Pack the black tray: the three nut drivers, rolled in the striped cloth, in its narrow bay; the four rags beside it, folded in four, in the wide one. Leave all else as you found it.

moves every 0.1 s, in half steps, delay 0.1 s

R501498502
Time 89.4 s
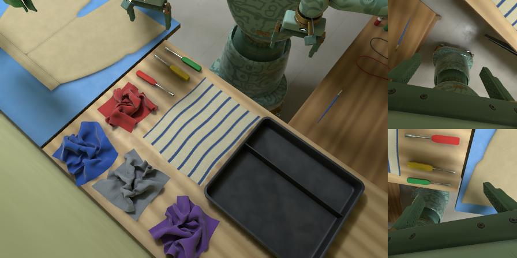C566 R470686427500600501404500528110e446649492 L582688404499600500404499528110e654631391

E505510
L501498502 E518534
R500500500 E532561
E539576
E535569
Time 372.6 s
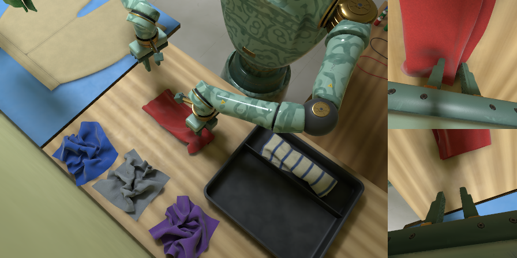C566 R471710403500600500424500435029e443653469 L514730353501600500568500573029e582662332

L504498505
L504500505498500501494
L504500505
L505498506500500500497
L504498505
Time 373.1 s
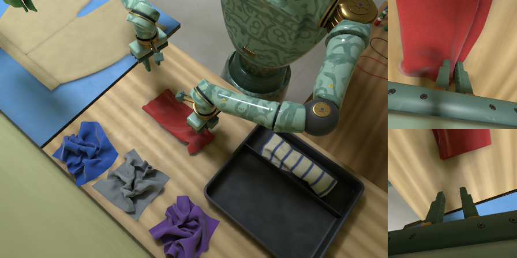C566 R471710403500600500424500435029e443653469 L515730354500600499568500573007e582662332

L504500505500500500495
L504500505
L504498505
L503498503
hold
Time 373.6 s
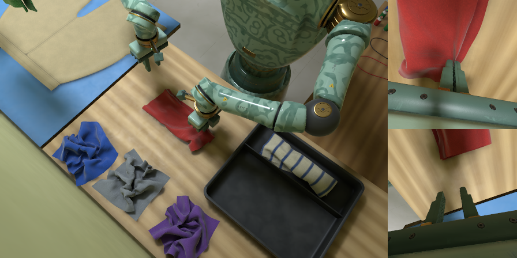C566 R471710403500600500424500435029e443653469 L516729355500600499568500573002e583661332

hold
L500492497505500496500
L498484494509500492500
L492476491514500488500
L489472491517500486500
L491468489518498485500
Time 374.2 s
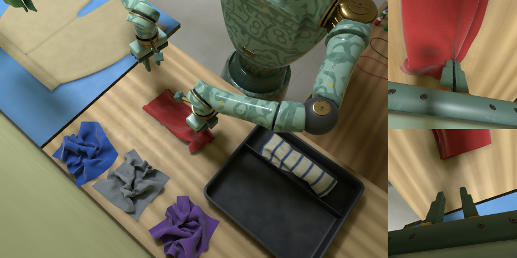C566 R471710403500600500424500435029e443653469 L515727354506600506568492573002e581660332

L491468489518498485500
L491468489517500486500
L492472491515500487500
L495478494512500490500
L497486497508500494500
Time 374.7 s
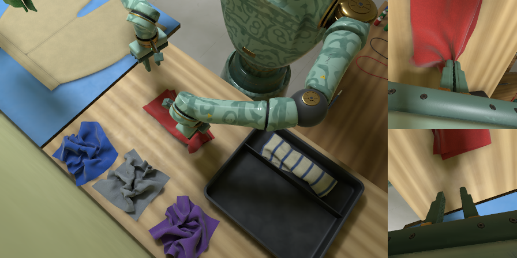C566 R471710403500600500424500435029e443652469 L512718351519595523565470570002e573656336

L499492498503500497500
hold
hold
L501500502
hold
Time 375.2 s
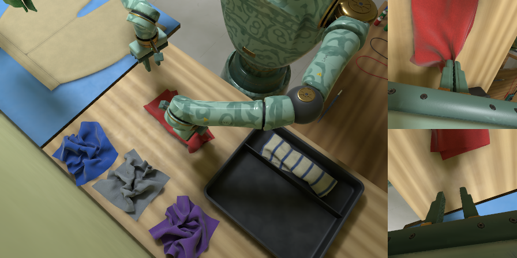C566 R471710403500600500424500435029e443653469 L512717350522594526564466569002e571656337

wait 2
L503502503503500497500
L505508506508500494500
L509512511511500491500
L509514514514500488500
R501498502 L507516512515500487500
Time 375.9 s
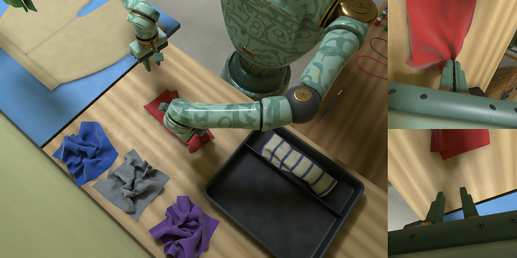C566 R471710403500600500424500435029e443653469 L513718352526591531563460567002e570657338

L507518512514500488500
L508518509509500492500
L505518509505500496500
L501520504498500501500
L498520501494500505500
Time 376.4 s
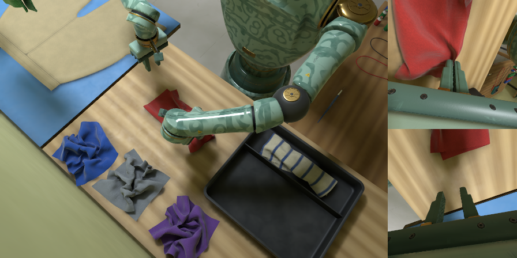C566 R471710403500600500424500435029e443652469 L514723354534585540558447562002e566662341

L496518495491500508500
L492514491489500509500
L494510492491500508500
L495506494494500505500
hold
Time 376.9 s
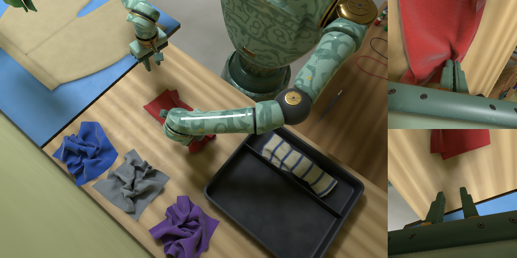C566 R471710403500600500424500435029e443652469 L513728353528590534562456566002e568664340

L500500500
hold
hold
L503500503495500504510
L505500506491500508513
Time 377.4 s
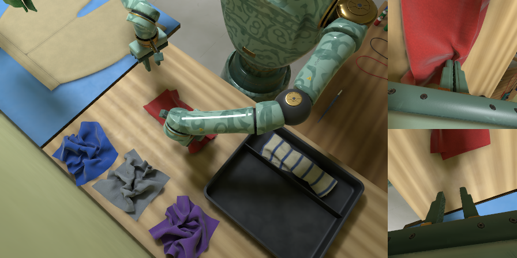C566 R471710403500600500424500435029e443652469 L512729353527590533562457566002e568664340

L506498508488500510500
L508498509485500513510
L506496508483500514500
L504494505483502514503
L501488502485498513500
